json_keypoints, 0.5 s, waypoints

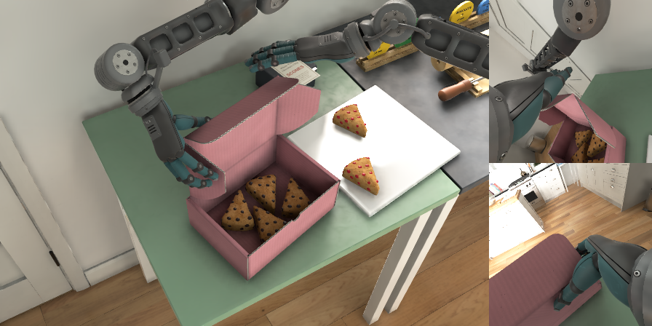R 575 -360 242, -47 61 -64, 88 37 -30, 96, tips 15 -12 123, 21 97 126, 4 106 125, -13 107 122. L 376 -268 275, 23 -26 -94, -29 90 -31, 29, tips 56 -104 74, 26 -143 96, 4 -154 102, -17 -145 97. Base. Camera 1126 -41 1009, -56 -26 -79, -41 91 -1
{"right": {"points": [632.1, -433.5, 318.1, 524.4, -381.8, 259.1, 626.5, -339.0, 224.4], "thumb": [15.2, -12.5, 122.9], "index": [21.0, 97.1, 126.3], "middle": [4.0, 106.4, 125.3], "ring": [-12.5, 106.7, 121.6]}, "left": {"points": [348.6, -237.0, 388.3, 368.4, -245.3, 267.7, 382.8, -290.0, 283.3], "thumb": [55.9, -103.9, 74.3], "index": [26.5, -143.2, 96.5], "middle": [3.9, -153.5, 101.6], "ring": [-17.5, -144.7, 97.5]}, "base": [0.0, 0.0, 0.000]}

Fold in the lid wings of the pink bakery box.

{"right": {"points": [631.9, -433.2, 317.6, 524.1, -381.5, 258.7, 626.2, -338.7, 223.8], "thumb": [15.7, -11.3, 123.6], "index": [20.9, 93.3, 127.1], "middle": [3.9, 106.3, 125.3], "ring": [-12.6, 106.7, 121.6]}, "left": {"points": [229.7, -227.2, 365.3, 246.7, -208.2, 245.5, 271.9, -249.8, 252.6], "thumb": [53.7, -104.5, 74.2], "index": [27.2, -143.1, 97.3], "middle": [4.5, -152.7, 102.2], "ring": [-18.0, -144.8, 97.0]}}
